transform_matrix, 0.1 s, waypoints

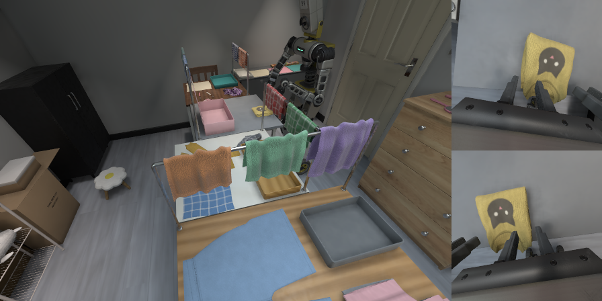R 368 -1 861, 37 13 -92, 5 -99 -12, 35. L 369 141 861, 36 -13 -92, -5 -99 12, 36. Base. Camera 975 1458 1583, -12 -76 -64, -98 20 -6
right matrix: 0.928 0.052 0.368 0.368 0.003 -0.992 0.130 -0.001 0.372 -0.119 -0.921 0.861; gripper: 0.035
left matrix: 0.933 -0.053 0.357 0.369 -0.006 -0.991 -0.133 0.141 0.361 0.122 -0.925 0.861; gripper: 0.036
base: 0.000 0.000 0.000

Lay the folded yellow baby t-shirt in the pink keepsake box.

right matrix: 0.967 -0.004 0.254 0.370 -0.049 -0.984 0.173 0.003 0.249 -0.180 -0.952 0.853
left matrix: 0.968 -0.007 0.252 0.370 0.039 -0.983 -0.178 0.137 0.249 0.182 -0.951 0.853
